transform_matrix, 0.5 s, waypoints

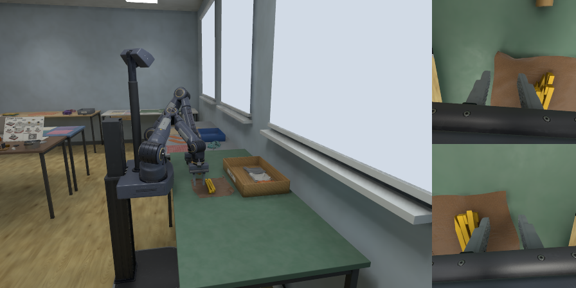R 320 -165 82, 0 0 -100, -100 -1 0, 42. L 313 68 82, 0 -1 -100, 100 1 0, 40. Base. Camera 144 -1588 688, 19 95 -25, 98 -19 0
right matrix: 0.007 -1.000 0.004 0.320 -1.000 -0.007 0.001 -0.165 -0.001 -0.004 -1.000 0.082; gripper: 0.042
left matrix: -0.009 1.000 -0.002 0.313 1.000 0.009 -0.005 0.068 -0.005 -0.002 -1.000 0.082; gripper: 0.040
base: 0.000 0.000 0.000

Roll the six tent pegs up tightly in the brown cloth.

right matrix: 0.009 -0.999 0.041 0.321 -1.000 -0.009 -0.001 -0.176 0.002 -0.041 -0.999 0.052; gripper: 0.033
left matrix: -0.010 0.999 0.039 0.302 1.000 0.010 0.005 0.070 0.005 0.040 -0.999 0.053; gripper: 0.033
